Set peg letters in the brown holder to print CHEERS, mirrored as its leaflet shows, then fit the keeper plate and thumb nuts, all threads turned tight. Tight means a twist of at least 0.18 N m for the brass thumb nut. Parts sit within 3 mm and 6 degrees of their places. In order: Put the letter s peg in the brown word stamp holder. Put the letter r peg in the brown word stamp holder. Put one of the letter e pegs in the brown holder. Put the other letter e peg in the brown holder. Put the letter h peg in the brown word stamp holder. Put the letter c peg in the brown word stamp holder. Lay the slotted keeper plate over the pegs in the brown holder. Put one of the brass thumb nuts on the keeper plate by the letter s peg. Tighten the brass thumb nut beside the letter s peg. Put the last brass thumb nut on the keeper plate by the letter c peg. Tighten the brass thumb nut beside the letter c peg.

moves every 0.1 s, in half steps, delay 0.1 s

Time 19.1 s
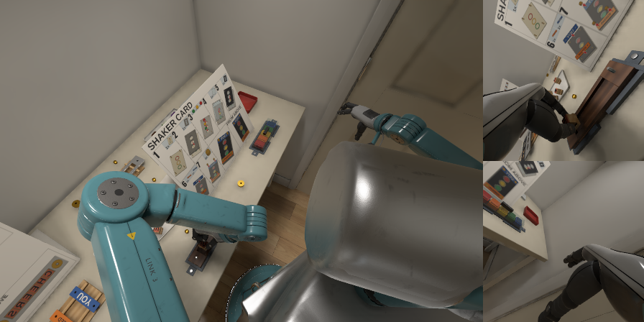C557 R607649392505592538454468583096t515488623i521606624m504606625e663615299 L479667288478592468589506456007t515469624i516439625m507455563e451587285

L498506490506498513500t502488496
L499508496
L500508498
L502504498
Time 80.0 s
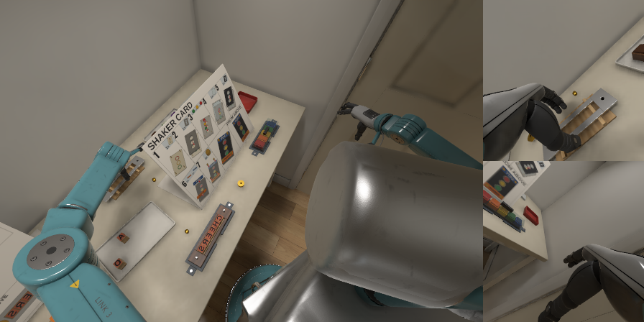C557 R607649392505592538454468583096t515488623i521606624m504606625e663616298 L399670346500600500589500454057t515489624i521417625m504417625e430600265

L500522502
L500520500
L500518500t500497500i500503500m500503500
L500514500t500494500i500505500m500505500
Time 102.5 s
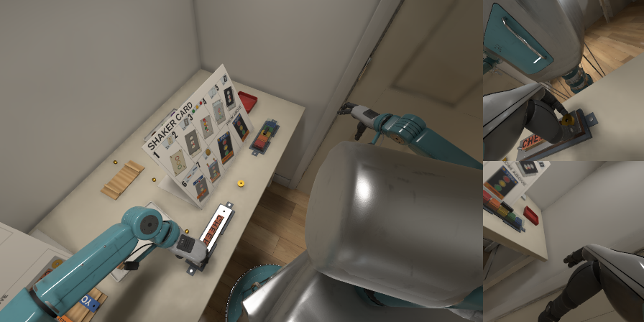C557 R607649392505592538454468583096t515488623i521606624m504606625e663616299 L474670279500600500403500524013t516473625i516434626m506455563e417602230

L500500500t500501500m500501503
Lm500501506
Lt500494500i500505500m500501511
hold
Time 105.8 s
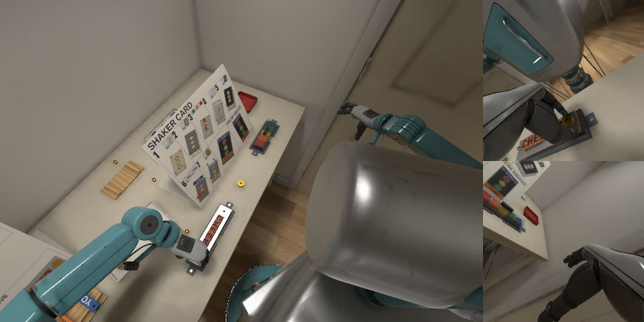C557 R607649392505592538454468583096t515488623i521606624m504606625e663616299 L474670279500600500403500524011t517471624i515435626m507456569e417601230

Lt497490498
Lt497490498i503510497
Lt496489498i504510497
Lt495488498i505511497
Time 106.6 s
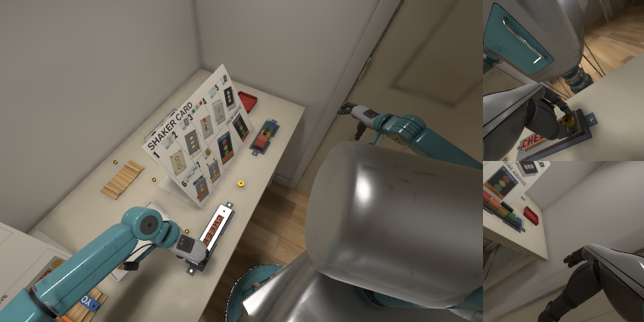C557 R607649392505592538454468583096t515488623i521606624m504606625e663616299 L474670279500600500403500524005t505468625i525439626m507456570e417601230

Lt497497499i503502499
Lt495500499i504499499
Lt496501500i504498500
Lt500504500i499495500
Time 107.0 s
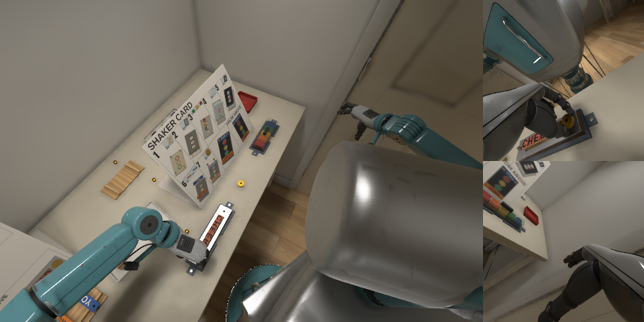C557 R607649392505592538454468583096t515488623i521606624m504606625e663616299 L474670279500600500403500524002t500466624i530441625m507456570e417601230

Lt508507500i492493500
Lt514508500i486493500
Lt515506499i487495500
Lt510500499i492501500
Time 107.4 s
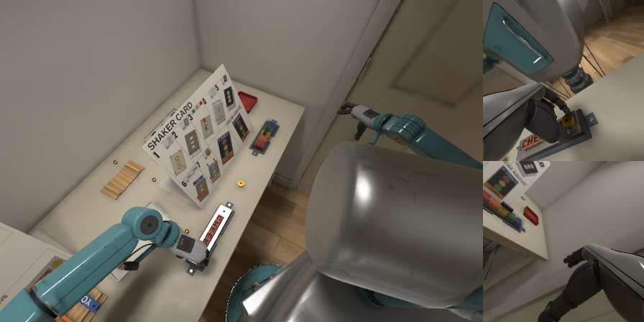C557 R607649392505592538454468583096t515488623i521606624m504606625e663616299 L474670279500600500403500524013t509473625i520433626m507456570e417602230

Lt505493499i498507499
Lt501489498i501512498
Lt499489498i502511498
Lt498490498
Lt497490498i502510497
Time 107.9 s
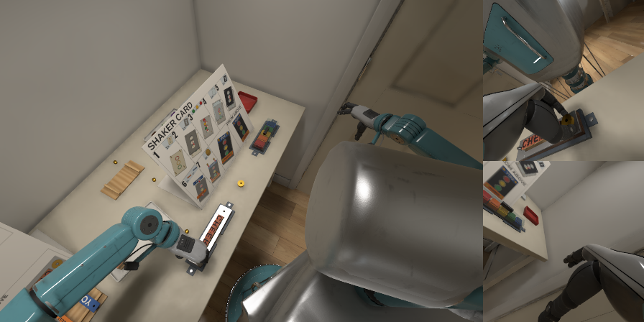C557 R607649392505592538454468583096t515488623i521606624m504606625e663616299 L474670279500600500403500524009t516471624i515436626m507456570e417602230

Lt496490498i503510497
Lt496489498i505511497
Lt495488498i505511497
Lt496486498i504512497
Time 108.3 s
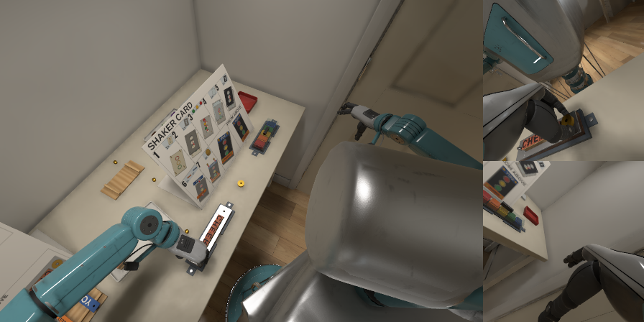C557 R607649392505592538454468583096t515488623i521606624m504606625e663616299 L474670279500600500403500524009t512470625i519437626m507456570e417601230

Lt497486498i502513497
Lt499486498i501513497
Lt496496500i503504500
Lt496499500i504501500
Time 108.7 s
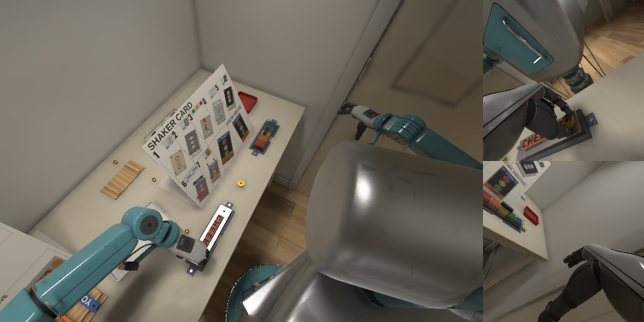C557 R607649392505592538454468583096t515488623i521606624m504606625e663616299 L474670279500600500403500524003t504467625i526440626m507456570e417601230

Lt496501500i505499500
Lt499503499i502497499
Lt505506500i495493500
Lt512508500i488492500
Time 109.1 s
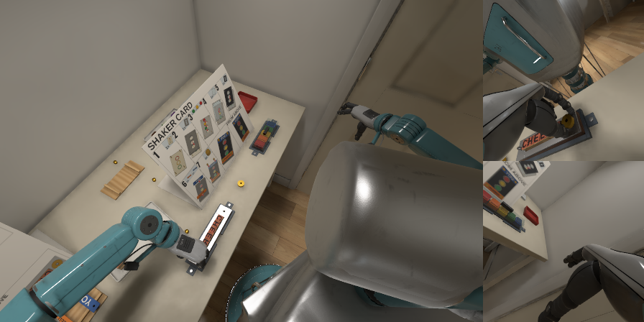C557 R607649392505592538454468583096t515488623i521606624m504606625e663616299 L474670279500600500403500524003t499467625i531440626m507456570e417602230

Lt515507500i485494500
Lt512502500i490499500
Lt507496499i496505499
Lt502490498i500510498
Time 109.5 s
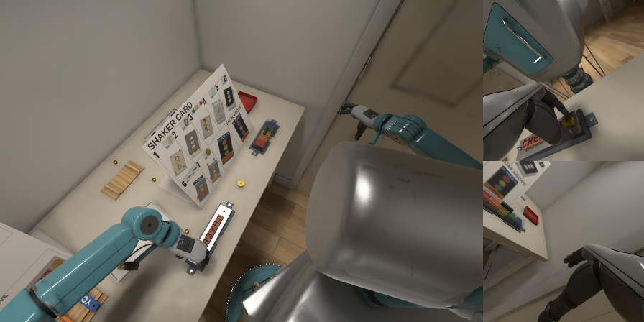C557 R607649392505592538454468583096t515488623i521606624m504606625e663616299 L474670279500600500403500524015t514474625i516432626m507456570e417602230

Lt501488498i501512498
Lt498490498
Lt498490498i502510498
Lt497490498i503510497
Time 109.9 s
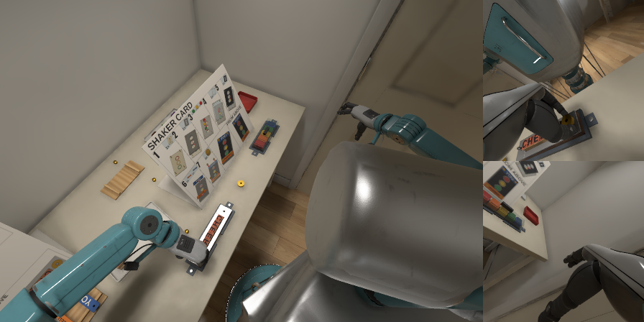C557 R607649392505592538454468583096t515488623i521606624m504606625e663616299 L474670279500600500403500524009t515471625i515436626m507456570e417601230

Lt496489498i504511497
Lt495488498i505511497
Lt495487498i505512497
Lt496486498i504513497
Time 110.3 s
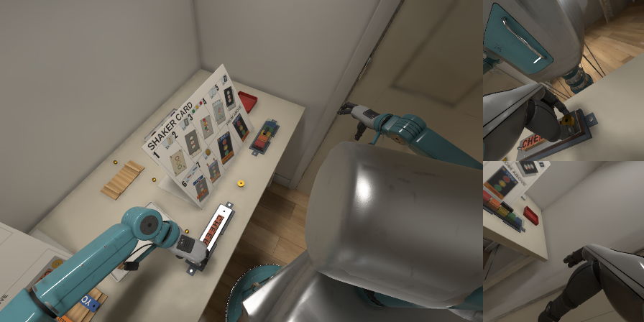C557 R607649392505592538454468583096t515488623i521606624m504606625e663616299 L474670279500600500403500524008t510470625i520437626m507456570e417601230

Lt498486498i502513497
Lt500486498i500512497
Lt496498499i503502499
Lt496501499i505499499
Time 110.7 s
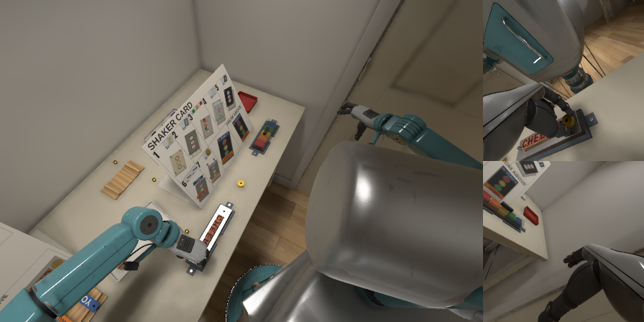C557 R607649392505592538454468583096t515488623i521606624m504606625e663616299 L474670279500600500403500524002t502466625i527441626m507456570e417601230

Lt497502500i504497500
Lt502505500i498494500
Lt510508500i491492500
Lt515507500i485493500
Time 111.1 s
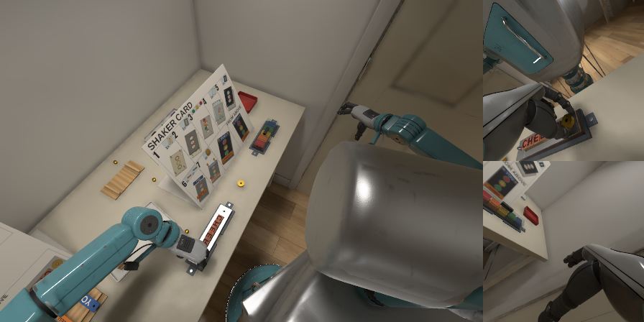C557 R607649392505592538454468583096t515488623i521606624m504606625e663616299 L474670279500600500403500524007t501469625i529437626m507456570e417602230

Lt514504500i488497500
Lt508498499i493503499
Lt504492499i499509499
Lt501488498i501512498
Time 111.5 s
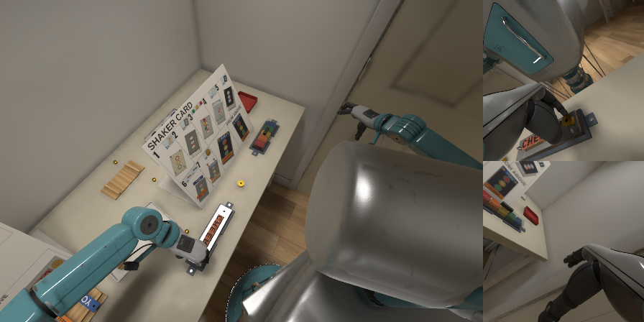C557 R607649392505592538454468583096t515488623i521606624m504606625e663616299 L474670279500600500403500524012t516473624i515434625m507456570e417602230

Lt498490498i501511498
Lt498490498
Lt497490498i502510498
Lt497489497i504510497
Lt496488497i506511497
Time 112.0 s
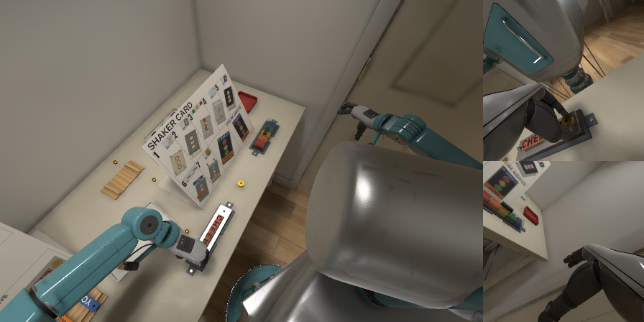C557 R607649392505592538454468583096t515488623i521606624m504606625e663616299 L474670279500600500403500524009t514471625i516436626m507456570e417601230

L500502500t495487498i505512497
Lt496486498i504512497
Lt498486498i503513497
Lt500486498
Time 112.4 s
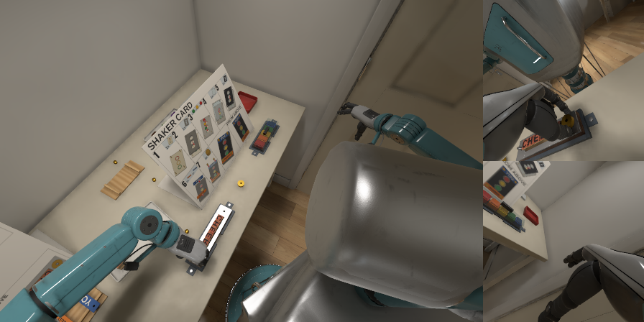C557 R607649392505592538454468583096t515488623i521606624m504606625e663616299 L474670279500600500403500524006t506468625i524439626m507456570e417601230

Lt496496500i503503500
Lt496499500i504499500
Lt496501500i504498500
Lt500503500i500496500
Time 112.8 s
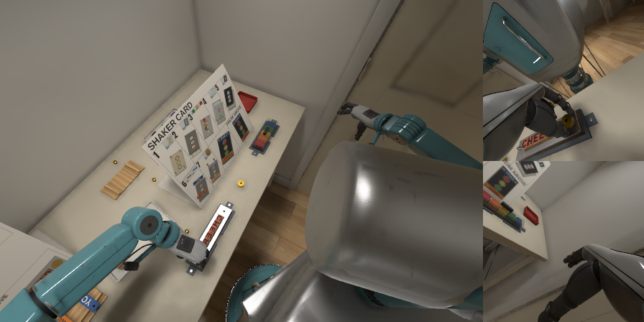C557 R607649392505592538454468583096t515488623i521606624m504606625e663616299 L474670279500600500403500524003t500466625i529441626m507456570e417602230

Lt507507500i494493500
Lt514508500i487492500
Lt515506500i486494500
Lt511501499i491500500
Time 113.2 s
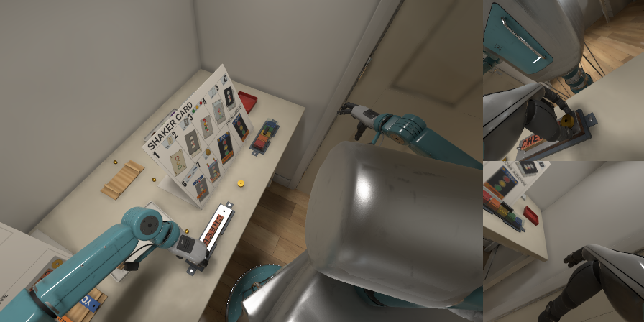C557 R607649392505592538454468583096t515488623i521606624m504606625e663616299 L474670279500600500403500524013t509473625i521433626m507456570e417602230

Lt505494498i497506499
Lt502489498i501512498
Lt500488498i501512498
Lt498490498
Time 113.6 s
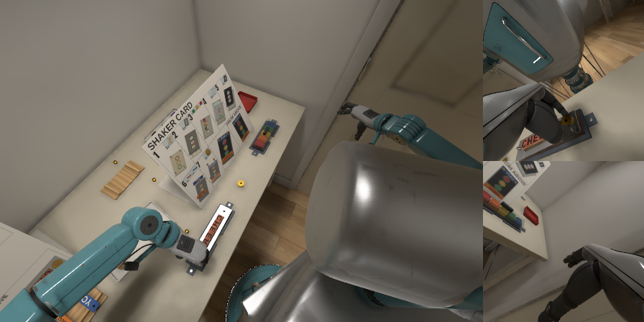C557 R607649392505592538454468583096t515488623i521606624m504606625e663616299 L474670279500600500403500524010t516471624i516436626m507456570e417602230

Lt497490498i502510497
Lt496489498i503511497
Lt496489498i505511497
Lt495488498i505511497
Lt496487498i505512497
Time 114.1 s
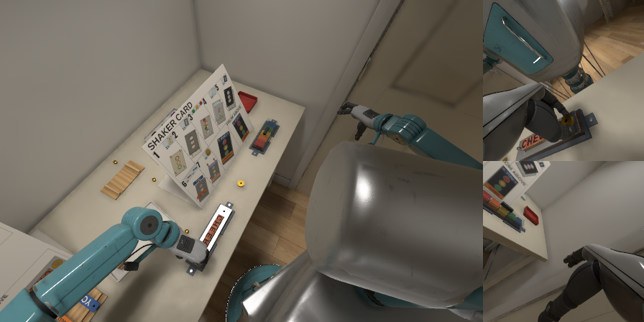C557 R607649392505592538454468583096t515488623i521606624m504606625e663616299 L474670279500600500403500524009t512470625i518436626m507456570e417602230

Lt497486498i503513497
Lt499486498
Lt501486498i500512497
Lt496498499i503501499
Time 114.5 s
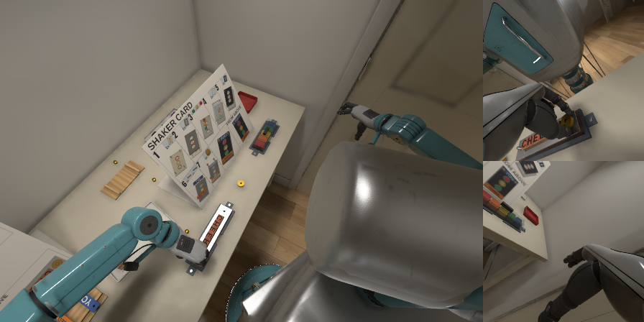C557 R607649392505592538454468583096t515488623i521606624m504606625e663616299 L474670279500600500403500524004t504467625i526441626m507456570e417602230

Lt495501500i505498500
Lt497503500i502496500
Lt503505500i497493500
Lt511507500i489492500
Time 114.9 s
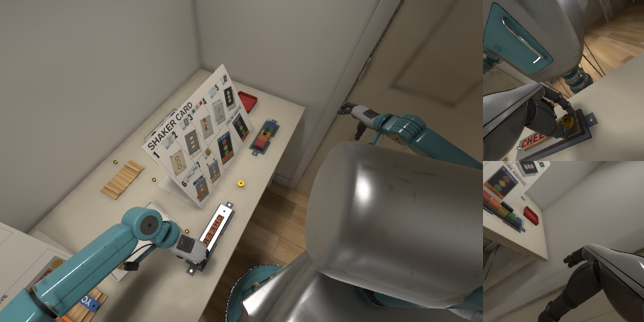C557 R607649392505592538454468583096t515488623i521606624m504606625e663616299 L474670279500600500403500524004t499468625i530440626m507456570e417602230

Lt516507500i486493500
Lt513503499i489498500
Lt508497499i495504500
Lt503491498i499510499
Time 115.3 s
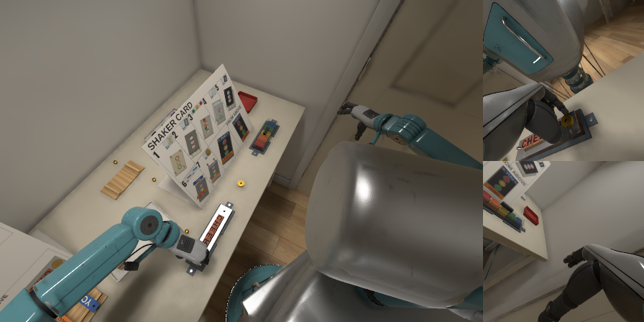C557 R607649392505592538454468583096t515488623i521606624m504606625e663616299 L474670279500600500403500524015t514474625i517432626m507456570e417602230

Lt501488498i501512498
Lt498490498i502511497
Lt497491498i502511497
Lt497490498i503511497
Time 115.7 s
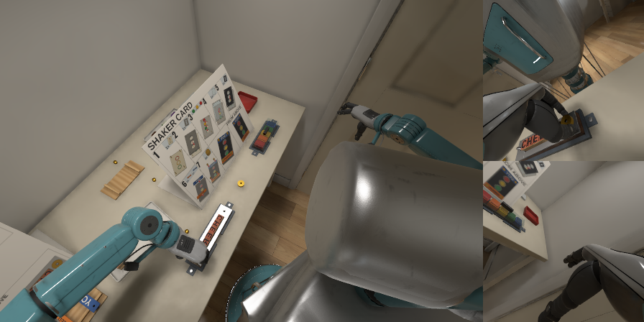C557 R607649392505592538454468583096t515488623i521606624m504606625e663616299 L474670278500600500403500524009t516470624i516436626m507456570e417602230

Lt496489498i504511497
Lt495488498i505511497
Lt495487498i505512497
Lt495487498i503512497
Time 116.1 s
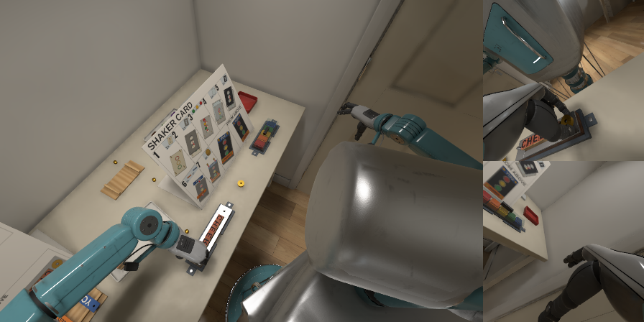C557 R607649392505592538454468583096t515488623i521606624m504606625e663616299 L474670278500600500403500524008t511470625i521437626m507456570e417602230

Lt497486498i501512497
Li500511497
Lt495497499i503502500
Lt494499499i505499500
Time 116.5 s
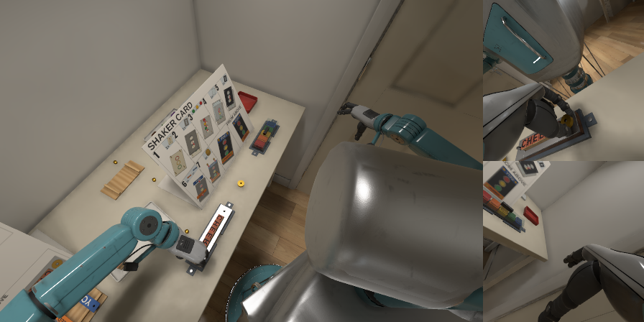C557 R607649392505592538454468583096t515488623i521606624m504606625e663616299 L474670278500600500403500524003t504467625i527442626m507456570e417601230

Lt495501499i504497500
Lt500504500i499495500
Lt508507500i492492500
Lt514507500i486493500
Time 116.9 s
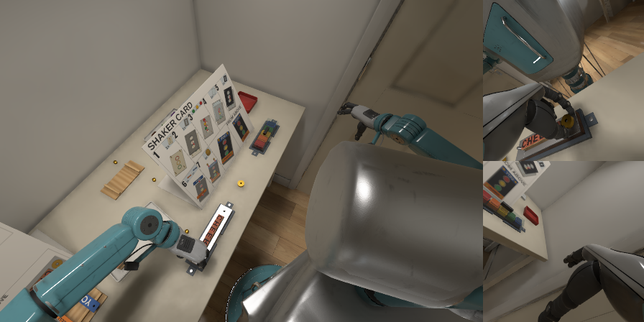C557 R607649392505592538454468583096t515488623i521606624m504606625e663616299 L474670279500600500403500524006t501469625i529438626m507456570e417602230

Lt515505500i487495500
Lt509500499i492501499
Lt504493499i498507499
Lt501489498i501512498
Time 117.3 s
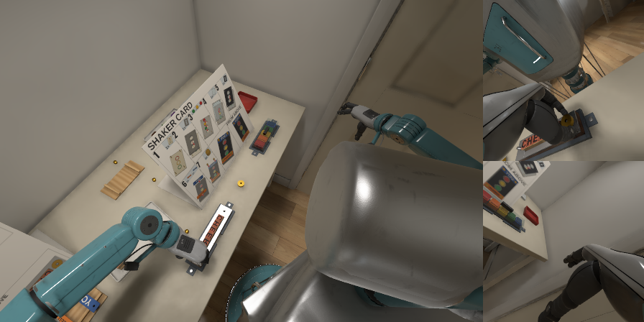C557 R607649392505592538454468583096t515488623i521606624m504606625e663616299 L474670279500600500403500524013t516473624i515433625m507456570e417602230

Lt498489498i501512498
hold
Lt497490498i502511497
Lt496490498i504511497
Lt495489498i505511497
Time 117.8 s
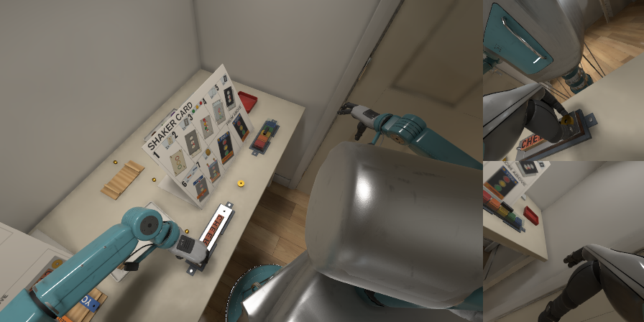C557 R607649392505592538454468583096t515488623i521606624m504606625e663616299 L474670278500600500403500524009t515470624i515436626m507456570e417602230

Lt495488498i505512497
Lt496487498i504512497
Lt497486498i503513497
Li502512497
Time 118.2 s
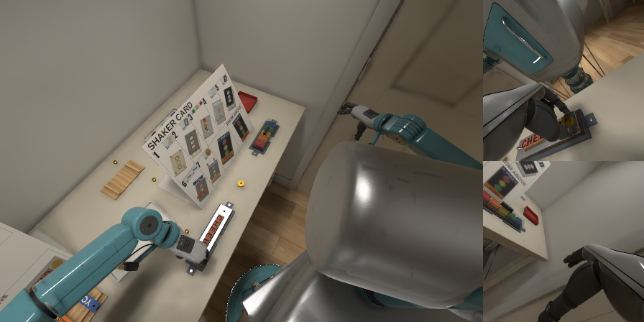C557 R607649392505592538454468583096t515488623i521606624m504606625e663616299 L474670279500600500403500524007t507469625i522438626m507456570e417602230

Lt496496500i503503500
Lt496499500i504500500
Lt495501500i504498500
Lt499503500i502496500
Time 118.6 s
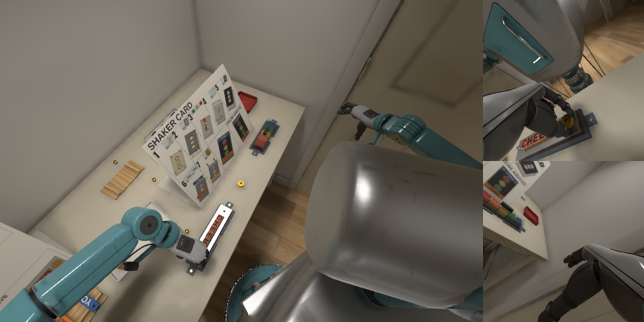C557 R607649392505592538454468583096t515488623i521606624m504606625e663616299 L474670279500600500403500524002t501466625i528441626m507456570e417602230

Lt505506500i495493500
Lt513508500i489492500
Lt515507499i485494500
Lt512502499i490499500
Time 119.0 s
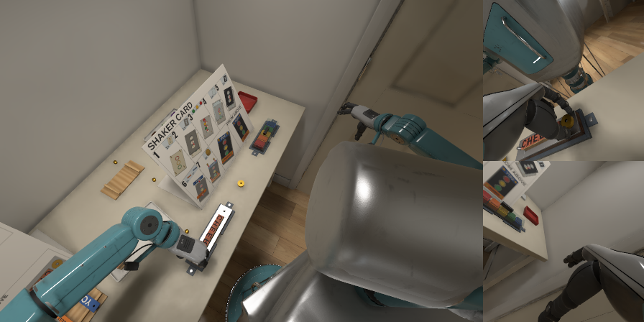C557 R607649392505592538454468583096t515488623i521606624m504606625e663616299 L474670279500600500403500524010t505471625i525435626m507456570e417602230

Lt506496499i495505499
Lt502490498i500511498
Lt501488498i502512498
Lt498490498
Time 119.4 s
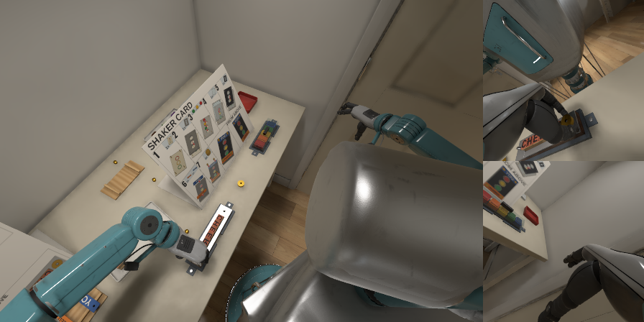C557 R607649392505592538454468583096t515488623i521606624m504606625e663616299 L474670279500600500403500524010t516471624i515435625m507456570e417602230

Lt497491498
Lt496490498i502510497
Lt496490498i504511497
Lt496488498i505511497
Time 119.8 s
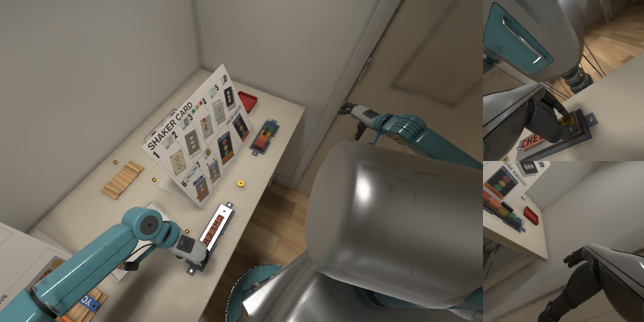C557 R607649392505592538454468583096t515488623i521606624m504606625e663616299 L474670279500600500403500524009t514470624i516436626m507456570e417602230

Lt496487498i505512497
Lt497486498i504512497
Lt498486498i502512497
Li500512497
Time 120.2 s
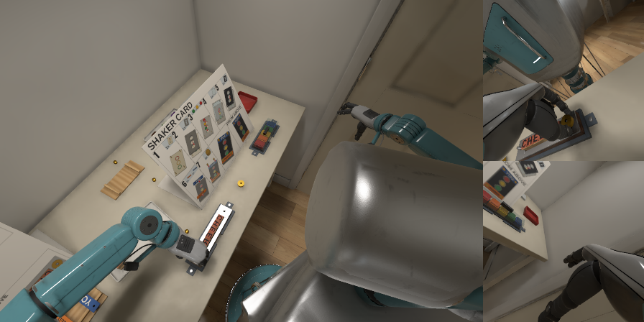C557 R607649392505592538454468583096t515488623i521606624m504606625e663616299 L474670279500600500403500524005t506468625i524439626m507456570e417602230

Lt496498500i503501500
Lt495501500i504498500
Lt497502500i503496500
Lt502505500i498494500
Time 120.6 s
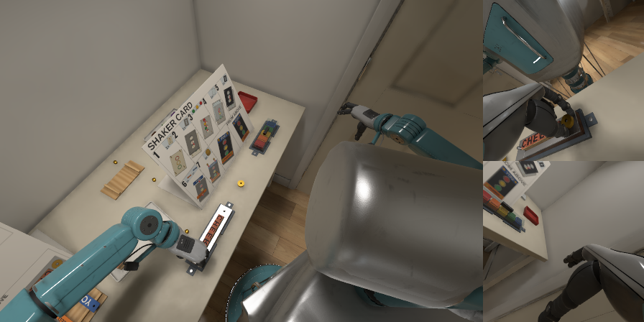C557 R607649392505592538454468583096t515488623i521606624m504606625e663616299 L474670279500600500403500524002t500466625i529442626m507456570e417602230

Lt510507500i491492500
Lt515507500i486493500
Lt514504499i488497500
Lt508499499i493502500
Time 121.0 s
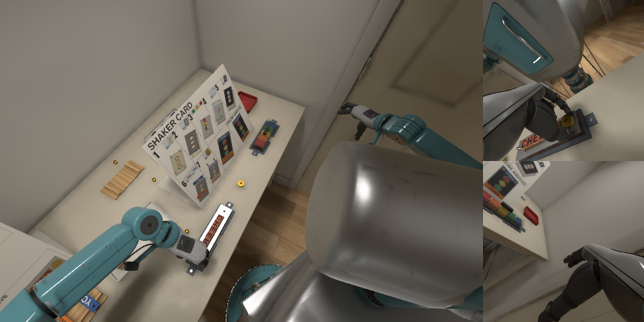C557 R607649392505592538454468583096t515488623i521606624m504606625e663616299 L474670279500600500403500524012t508472625i522433626m507456570e417602230

Lt504492499i499509499
Lt501489498i501512498
Lt499490498i502511498
Lt498491498
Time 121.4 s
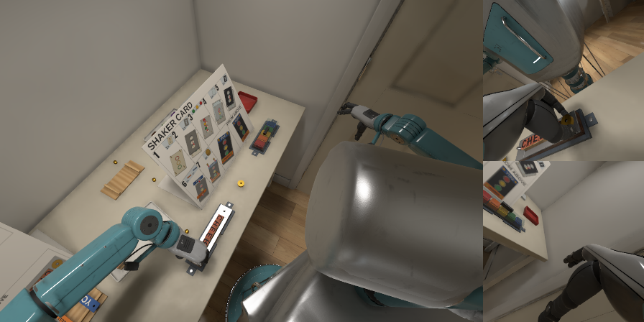C557 R607649392505592538454468583096t515488623i521606624m504606625e663616299 L474670279500600500403500524009t516470624i515436626m507456570e417602230

Lt497490498i502510497
Lt496490498i503511497
Lt496489498i505511497
Lt495487498i505512497
Lt496486498i504512497
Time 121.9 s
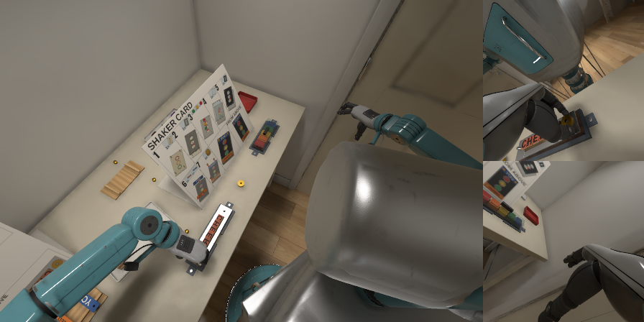C557 R607649392505592538454468583096t515488623i521606624m504606625e663616299 L474670279500600500403500524009t512470625i519437626m507456570e417602230

Li503513497
Lt500486498
Lt496496499i503502499
Lt495499500i503498500
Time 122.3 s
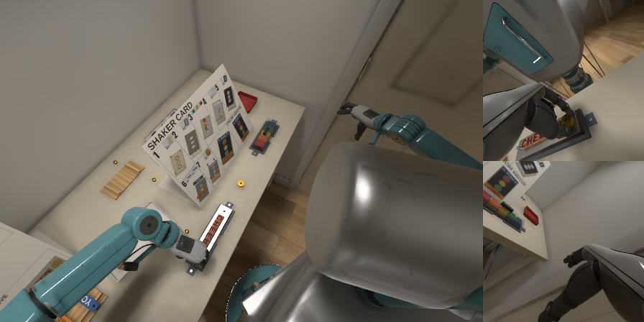C557 R607649392505592538454468583096t515488623i521606624m504606625e663616299 L474670279500600500403500524002t504467625i527442626m507456570e417601230

Lt495501500i504497500
Lt500503500i501495500
Lt507506500i494493500
Lt514508499i487493500
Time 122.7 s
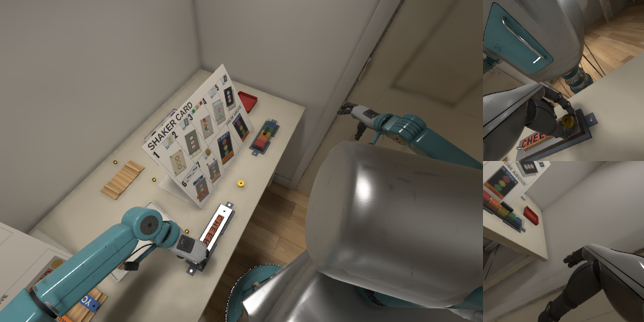C557 R607649392505592538454468583096t515488623i521606624m504606625e663616299 L474670279500600500403500524005t499467625i530439626m507456570e417602230

Lt515506499i486495500
Lt511501499i491500500
Lt505495499i497506499
Lt501489498i500511498
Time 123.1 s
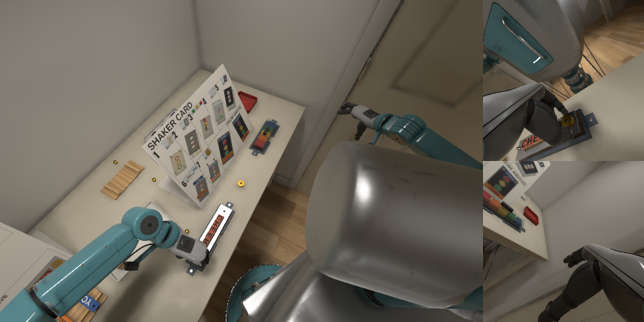C557 R607649392505592538454468583096t515488623i521606624m504606625e663616299 L474670279500600500403500524014t515474624i516432626m507456570e417602230

Lt500488498i501512498
Lt498490498
Lt497491498i502511497
Lt496490498i504511497
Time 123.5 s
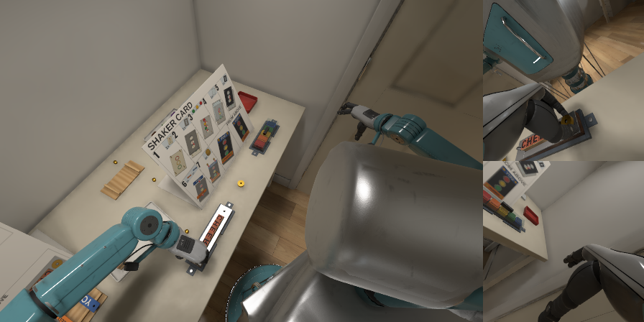C557 R607649392505592538454468583096t515488623i521606624m504606625e663616299 L474670278500600500403500524009t516470624i515436626m507456570e417602230

Lt495489498i505511497
Lt495488498i505511497
Lt495487498i504512497
Lt496486498i503512497
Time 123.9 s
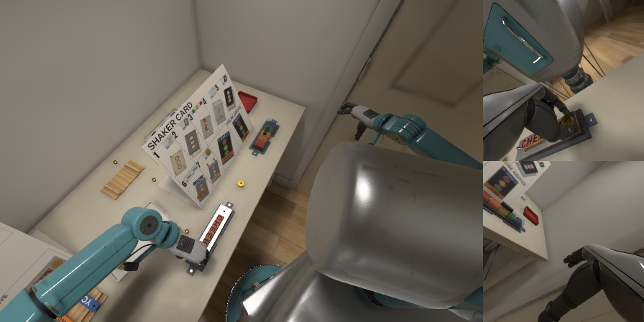C557 R607649392505592538454468583096t515488623i521606624m504606625e663616299 L474670278500600500403500524008t510470625i521438626m507456570e417602230

Lt498486498i502512497
Lt500486498i500512497
Lt495498499i503501500
Lt494501500i504498500
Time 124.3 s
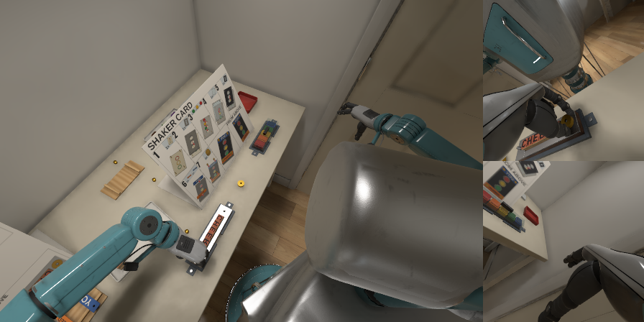C557 R607649392505592538454468583096t515488623i521606624m504606625e663616299 L474670279500600500403500524002t503466625i528442626m507456570e417601230

Lt496502500i502496500
Lt503505500i497494500
L500502500t512507500i490492500
Lt516507500i486493500
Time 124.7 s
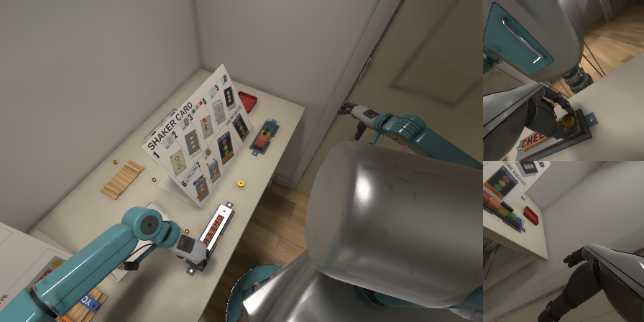C557 R607649392505592538454468583096t515488623i521606624m504606625e663616299 L474670279500600500403500524007t501469625i528437626m507456570e417602230

Lt513504499i489497500
Lt507497498i494504499
Lt502491498i499510498
Lt501488498i501512498
